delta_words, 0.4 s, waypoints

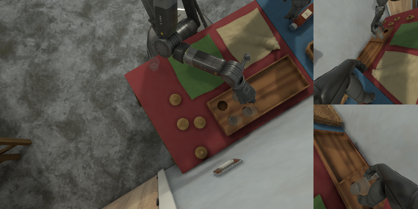R 385 1181 241, 0 100 0, 83 0 -56, 57, tips 15 11 125, 24 82 125, 7 82 125, -10 40 62, -21 39 57. L 573 1080 606, 0 100 0, -6 0 100, 68, tips 15 -6 124, 24 -88 125, 6 -88 125, -10 -40 67, -21 -39 60. Base. Camera 2057, 0 99 16, 100 0 0

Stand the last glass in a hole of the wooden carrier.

R left 68 up 30 away 27 ccw 2 open 1t500500500i500500500m500500500r500500503l500500502 L right 0 open 1t500500500i500500500m500500500r500500500l500500500 B500500500
